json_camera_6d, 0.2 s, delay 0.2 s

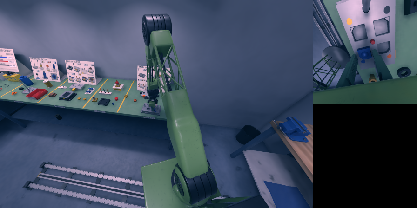R -32 53 1070, 0 70 72, 19 -71 68, 41. Base. Camera 858, 0 -69 -72
{"arm": {"position": [-0.032, 0.053, 1.070], "rotation": [-0.982, -0.133, 0.132, 0.187, -0.706, 0.683], "gripper": 0.041}, "base": [0.000, 0.000, 0.000]}

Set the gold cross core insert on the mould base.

{"arm": {"position": [-0.064, -0.006, 1.042], "rotation": [-0.980, -0.142, 0.139, 0.199, -0.706, 0.680], "gripper": 0.054}, "base": [0.000, 0.000, 0.000]}
